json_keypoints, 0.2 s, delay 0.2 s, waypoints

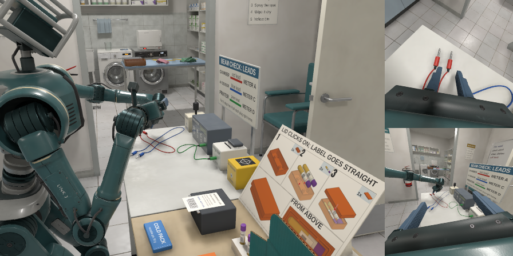R 370 -91 337, 38 92 -7, 89 -34 31, 110. L 457 533 53, -21 56 -80, 93 36 0, 33. Base. Camera 221 -1064 611, 27 90 -33, 96 -29 -1
{"right": {"points": [325.1, -202.3, 345.4, 312.4, -69.5, 316.6, 427.8, -113.3, 357.4]}, "left": {"points": [482.3, 466.4, 149.7, 482.0, 542.9, 53.5, 432.1, 523.8, 53.3]}, "base": [0.0, 0.0, 0.000]}

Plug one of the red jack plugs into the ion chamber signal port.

{"right": {"points": [325.0, -202.2, 345.5, 312.4, -69.5, 316.6, 427.8, -113.2, 357.5]}, "left": {"points": [473.6, 489.7, 129.6, 469.6, 564.9, 33.5, 427.7, 549.0, 33.3]}, "base": [0.3, 0.0, 0.000]}
